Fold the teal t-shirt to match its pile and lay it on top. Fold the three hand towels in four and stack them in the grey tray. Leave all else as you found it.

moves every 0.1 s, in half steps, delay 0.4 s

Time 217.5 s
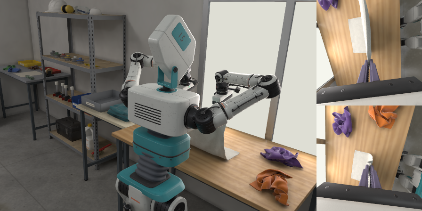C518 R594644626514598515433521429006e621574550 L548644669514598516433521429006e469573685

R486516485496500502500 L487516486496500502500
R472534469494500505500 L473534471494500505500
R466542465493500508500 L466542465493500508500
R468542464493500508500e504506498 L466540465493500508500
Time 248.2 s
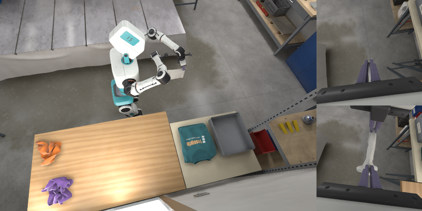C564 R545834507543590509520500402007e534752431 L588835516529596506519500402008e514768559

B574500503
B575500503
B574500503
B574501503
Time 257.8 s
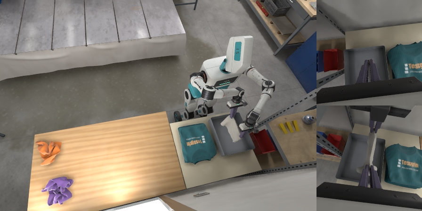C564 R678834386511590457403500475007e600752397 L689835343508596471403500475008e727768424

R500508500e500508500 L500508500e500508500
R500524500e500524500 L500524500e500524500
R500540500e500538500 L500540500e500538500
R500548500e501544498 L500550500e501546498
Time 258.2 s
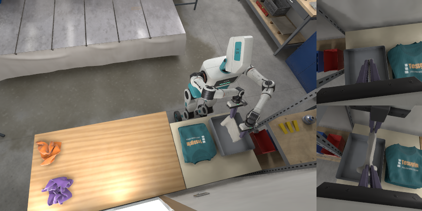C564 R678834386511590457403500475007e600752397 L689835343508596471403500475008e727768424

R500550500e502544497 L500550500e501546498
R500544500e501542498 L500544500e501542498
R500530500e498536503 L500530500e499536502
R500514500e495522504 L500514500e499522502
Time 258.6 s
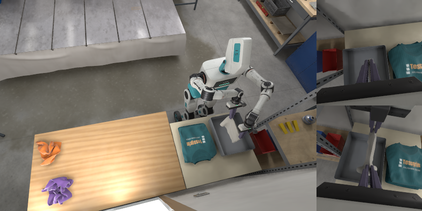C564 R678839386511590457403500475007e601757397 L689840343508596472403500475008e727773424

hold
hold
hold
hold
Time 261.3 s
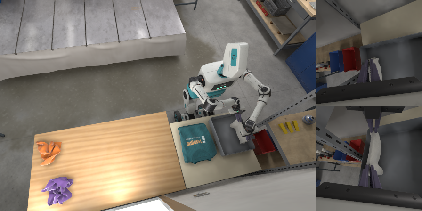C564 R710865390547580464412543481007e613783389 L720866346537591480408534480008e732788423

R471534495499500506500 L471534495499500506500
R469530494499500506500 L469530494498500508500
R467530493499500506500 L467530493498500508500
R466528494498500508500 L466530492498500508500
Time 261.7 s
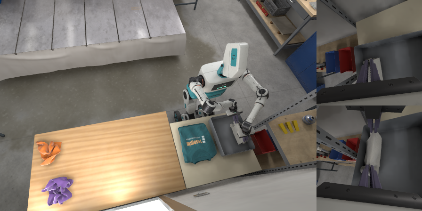C564 R706872389546581464411542481007e611786388 L716873345536591480408532480008e729791421

R465528493498500511500 L464530491498500511500
R463530492498500511500e496500500 L466526492498500511500
R465530493498500511500 L465528493497500510500
R466528492497500512500 L465528493497500510500
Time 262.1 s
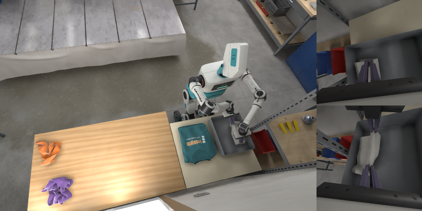C564 R699879387542583463409537480007e609788387 L709880344531593479406527479008e727796419

R465528493496500514500 L466528492497500512500
R465528493496500514500 L466528492497500512500
R465528493497500517500 L466530492496500511500
R467528493497500517500e515498502 L464528491496500511500
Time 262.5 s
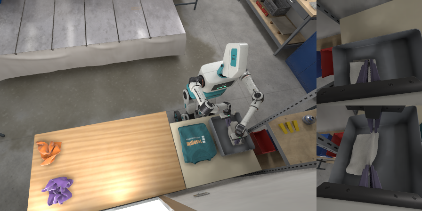C564 R691885386536585462407530479007e608789386 L701886342525594477404520479008e724801418

R473524496498500515500 L472522493498500511500
R477520496497500512500 L480516495498500508500
R485518498499500509500 L488514497
hold
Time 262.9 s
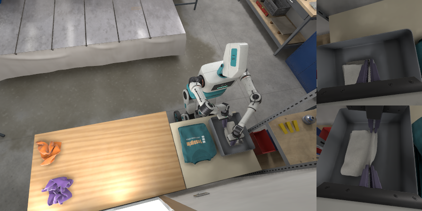C564 R683891384526588459404519478007e608790386 L693892340517595475403511478008e722805417

L496514500
hold
hold
R493510500 L496510500
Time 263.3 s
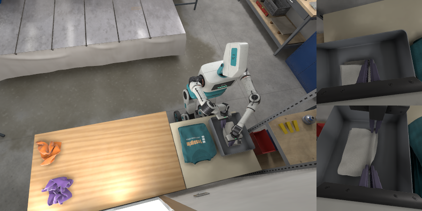C564 R681893383522588458403513478008e610790386 L690893339514596474403508478008e721807417

R491506499502500504509 L494506499503500502509
R489502498 L491500499
R489496498501500503524 L491496499499502502523
R491492499 L492492498499502502500
R492488498500500500514 L492490498499500502529
R489490496 L488490497
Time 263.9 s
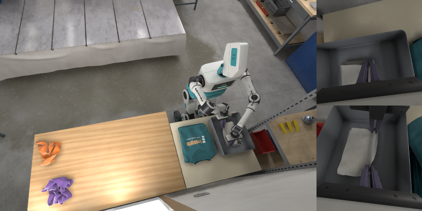C564 R680892383521588458403513478008e609789386 L689893339514596475403508478008e719808416

R486492496499500502506 L486494496501500503506
R488496497 L488496497
R492494498501500503500 L491492499499500502500
R495468497e491472511 L494466499
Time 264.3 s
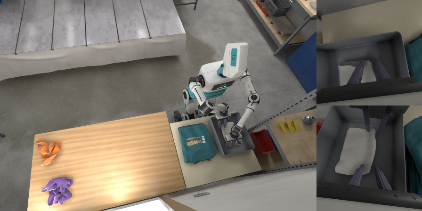C564 R677891383521588458403512478046e606788386 L687891339512596474403507478046e719807416

R498438499e483454518 L498438499
R499424502e476450521 L500424500
R497428501 L500428500
R484446495501500503500 L500446500
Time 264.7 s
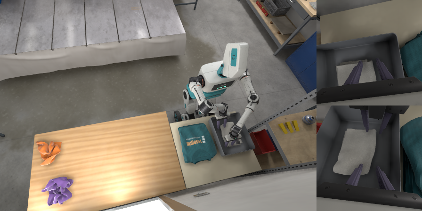C564 R675889382519589458403510478052e605784387 L685889338511596474403506478052e718805416

R466464492502500504503 L499464502501500503503
R445462487503500506500 L495462501
R431452483503500506505 L492452502499500502505
R423448481503500506500e414478529 L491446504498500503500
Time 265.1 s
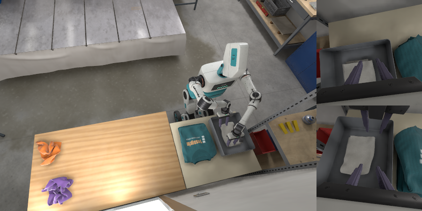C564 R674873382519589458403511478052e598775391 L685874338511596474403505478052e718798418

R421448481504500509506 L494448503
R422448482504500509500 L495448501501500503500
R424450483504500509500 L492450502500500504503
R439460485504500509500 L492458502
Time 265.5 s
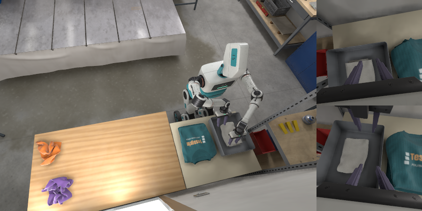C564 R664865379516590460403507478053e586772394 L684866339510596474402504478057e719794418

R458472489 L497470501
R478486494 L498486499
R492496498
L500500500
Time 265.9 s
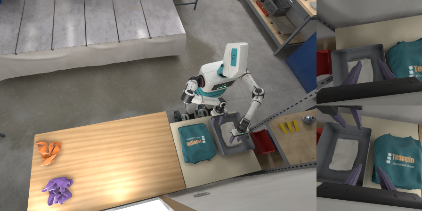C564 R646854375511592462403502478059e567770401 L682854339507596473402501478060e719789420

hold
R499500497 L500500500500500500503
R485500486503504499500 L498502499
R468502472504508498500 L495504497497500501506
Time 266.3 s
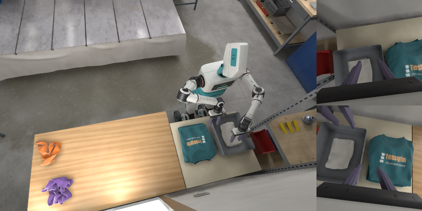C564 R640850374509593463403500478059e561771404 L681850339506596473402500478060e718787420

R450502455502514497500e460522514 L490508497496500500500
R438504443503516495497e452528518 L488508497496500500504
R434504438504518493500e450534517 L486510496496500500500
R430506438504520493500e456534516 L487510495494500499504
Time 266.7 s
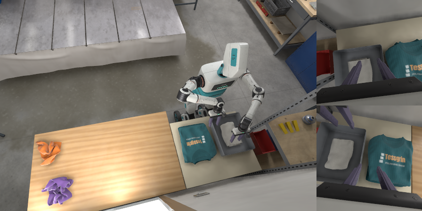C564 R638850372508593464402501480059e558773404 L681850339506596473402500478066e718787420

R430508438503520495500e461542512 L489512496494502499500
R431508439503520495500e468544507 L488512497496502500504
R431510439503522495500e475536506 L488514497497500498500
R431510439503524495497 L487516495494500499504
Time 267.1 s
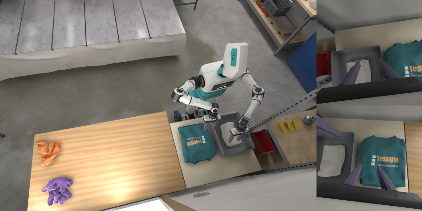C564 R625851359508594466400506492059e547780408 L678852338507595469402500478074e718788420

R430514438504524493500 L489518496494500499500e495498501
R431516439504526493500 L488518497496500500503
R432518442504528493500 L486518496496502500500
R433520440502528492500 L488520497494502499503
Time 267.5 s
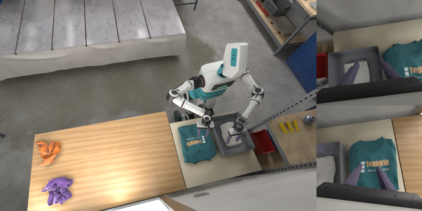C564 R609853346507594468401511509053e542789410 L676855338508594465402500479082e717789420

R436522442502530492500 L489524498494500499500
R438524448505532491497 L490524497494500499500
R447524455505534491500 L492526498496500500500
R456524460502534492500 L494526499496500500500
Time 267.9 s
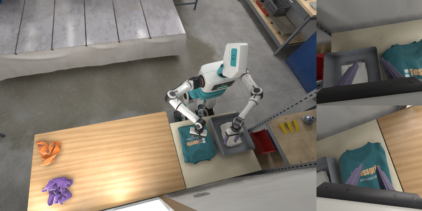C564 R594856333507595471406516529053e540793409 L673859337508592461402500480088e716789420

R465526468502532492500 L496526500496500500500
R470528476504532493500 L497526498497500498503
R477530480504532493500 L497528498497500498500
R482532483502532492500 L498530499496500500500
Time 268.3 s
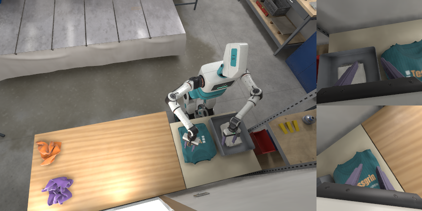C564 R581862322507596473417520552051e542795406 L671865336509590458402500480088e715791419

R484534484502534492500 L499530502496500500500
R486538485504534493500 L499530502
R488542488504532493500 L499532502498500499500
R490544489502532492500 L499534502497500498500
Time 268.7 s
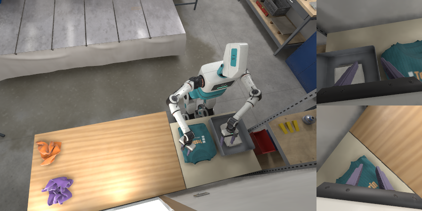C564 R575868316506596474433523571050e544797403 L670871336510589455402500480091e715793419

R493544492502534492500 L499534502
R497542494502532492500 L499534502497500501500
R499536497503526495500 L500528500
R500526500502518497500 L500518500
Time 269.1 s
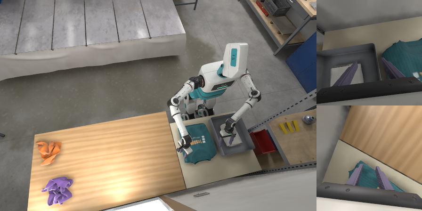C564 R572877313505597476455524586050e547800400 L670878336510588453402500480091e714796418

R502514501 L500510500
R500504500499502497500
hold
R500498500500500500500
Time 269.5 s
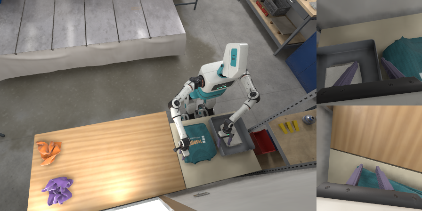C564 R572885312505597477475524594050e549803399 L670884336510587451402500480091e714798417

R500500500
hold
R504500500 L497500501
R508500502 L494500499
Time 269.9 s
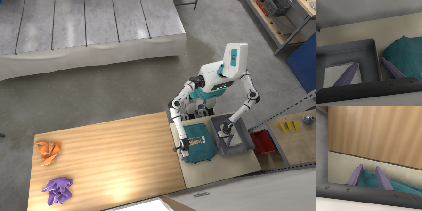C564 R572887312506597476479524595050e548804399 L670885336510587451402500480091e714799417

R512500503 L489500498
R514500504 L488500497
R519500504 L488500497
R519500504 L488500497
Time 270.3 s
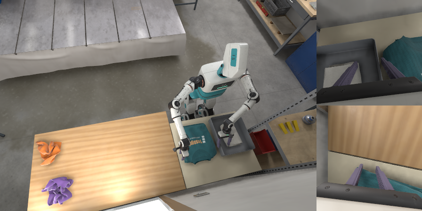C564 R572887312505597477479524595050e549804398 L670885336510587451402500480091e714799417

R519500504 L488500497
R516500505 L488500497
R516500505 L486500496e492514498
R519500504 L488500497e497516498
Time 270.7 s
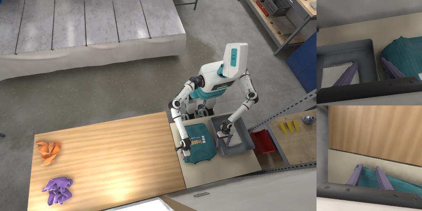C564 R575887313505597476479524595050e549803398 L667885336510587452402500480091e711800417

R520500505 L488500497e494514499
R518500506 L489498496e494514499
R514500504 L489500498
R511500502 L494500499
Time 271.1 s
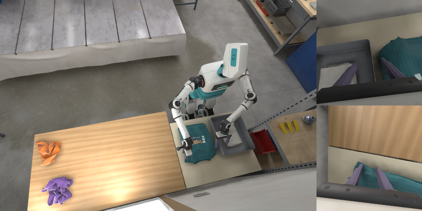C564 R579886314505597476479524595050e550802398 L664885335510587452402500479091e709803417

R506500501 L496500500
hold
hold
hold
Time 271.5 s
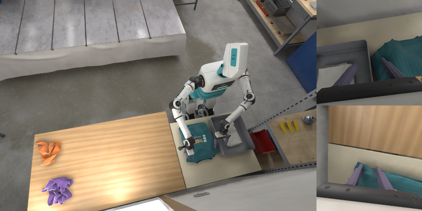C564 R583886315505597476479524595050e551802397 L662885335510587452402500480091e708805416

hold
hold
hold
hold
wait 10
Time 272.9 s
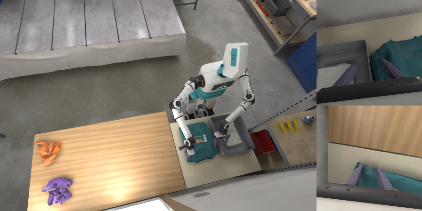C564 R583886315505597476479524595050e551802397 L661885335510587451402500479091e707805416

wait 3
R488492497 L504484500
R475480495 L509464501
R478460499500498500500 L514444504
R492444507499494502500 L517434507
R505434519500486504500 L515432506503500499500
R513432529500480504500 L512440507504500500500
R521436535499478506500 L508450509504500500500
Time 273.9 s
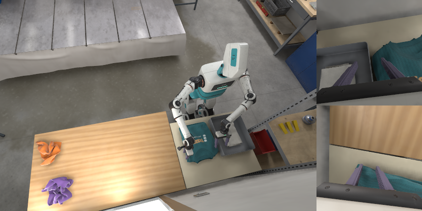C564 R579882314506597477478524595050e549801399 L663878335510587451402500480091e710800417

R531442541499476506500 L506462510506500501500
R541448540499476506500 L504474509506500501500
R543454537500478504500 L501480505504500500500
R537464531500482504500 L500488504
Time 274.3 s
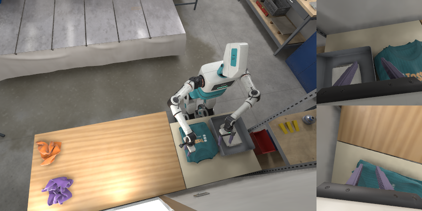C564 R581869319505597476467524591050e546797402 L666866336510588453402500480091e713794418

R528476523501486503500 L500494504502500501500
R516488512
L500500500
hold
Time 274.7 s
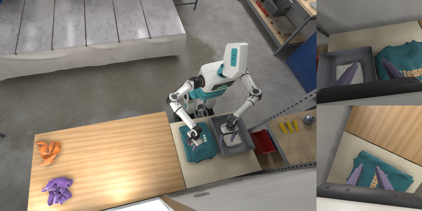C564 R590858327505597476451524584050e544793405 L666860338509589456402500480091e714791419

hold
L500500500
hold
R504500500501496503500 L504500500
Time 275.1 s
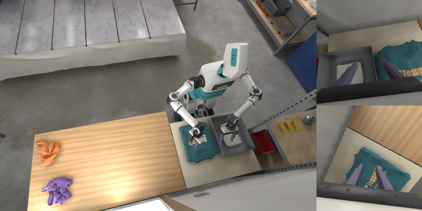C564 R593856330505597476447523581050e544792406 L666860339509590457402500480091e715790419

R512500500500488504500 L510500503
R523502500500480504500 L518500508502500501500
R533502499499472506500 L528500512
R539502497498468508500 L532500512503500499500
R543502497498466508500 L534500513
R546502497500464507497 L532500512
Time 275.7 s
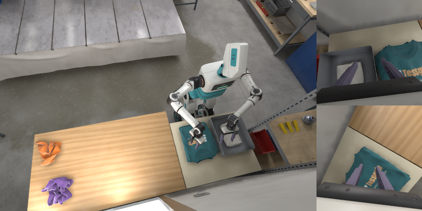C564 R594856330505597477443522579050e545792405 L667860339509590457402500480091e716790419

R546504497500466507500 L532500512502500501500
R546504497498466508500 L535500511
R549504496498466508500 L535500511503500499500
R550506497499466509500e537490480 L535500511503500499500
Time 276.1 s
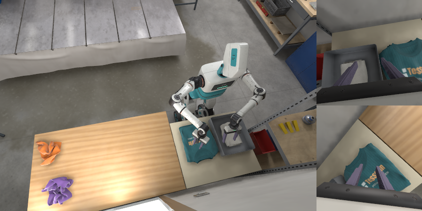C564 R603856329505597477423519561050e551790400 L674860342509590458402500480091e724788421

R550508497500466507500e540490479 L534500508
R552514498500466507500 L535502507503500502500
R557522498500466507500 L537504508
R557532498500466507500 L537506508503500499500
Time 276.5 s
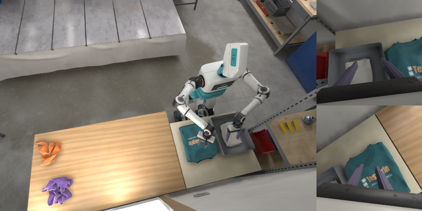C564 R613857329505597478410514541047e556790397 L681859344508591459402500480091e730787422

R558542499500466507500 L536506509503500499500
R558548499500466507497 L536506509
R560554500503466506500 L537508508503500502500
R553550501503470506500 L534508506
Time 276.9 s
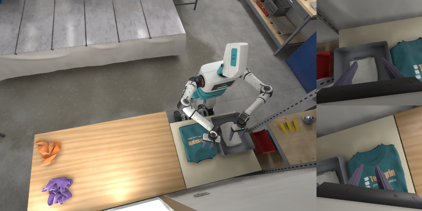C564 R626861328504598480401507513047e568790391 L690860346508592461402500480091e739787425

R542540499501476503500 L525506505503500499500
R526524499499484502500 L516504505
R509512501
R502502501
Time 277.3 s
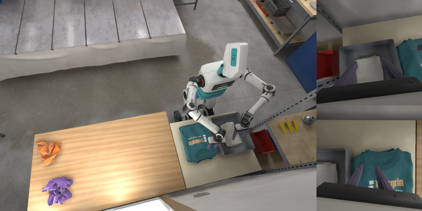C564 R637871328504598482401502490047e577793386 L697861348507592462402500480091e744788427

hold
hold
hold
hold
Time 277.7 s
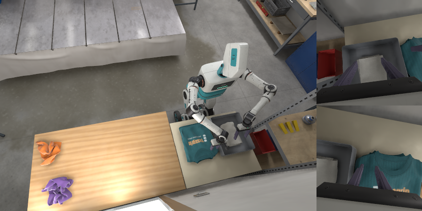C564 R644877328503598483403500478044e582797384 L701862349508593463402500480091e746788428

R500514500
R502530501500500500503
R503536499
R503532499
